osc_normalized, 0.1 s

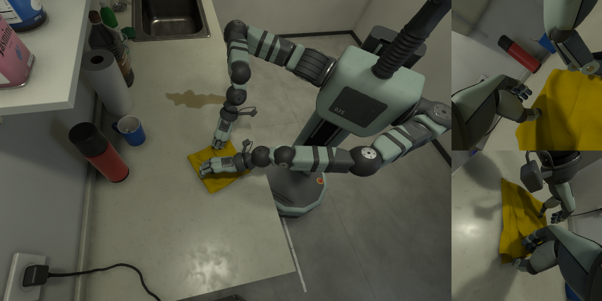R 424 -358 20, -5 -19 -98, 96 28 -10, 30, tips 13 18 104, 18 61 105, 3 61 105, -11 61 102. L 562 -322 33, 34 -38 -86, -56 65 -51, 31, tips 13 -17 105, 17 -61 106, 3 -61 105, -11 -61 102. Camera 822 -136 755, -44 -22 -87, -55 83 7

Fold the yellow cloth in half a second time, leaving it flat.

[0.000, 0.000, 0.000, 0.000, 0.000, 0.000, 0.26, 0.000, 0.000, 0.000, 0.000, 0.000, 0.000, 0.000, 0.000, 0.000, 0.000, 0.000, 0.000, 0.000, 0.000, 0.000, 0.000, 0.000, 0.000, 0.24, 0.000, 0.000, 0.000, 0.000, 0.000, 0.000, 0.000, 0.000, 0.000, 0.000, 0.000, 0.000]
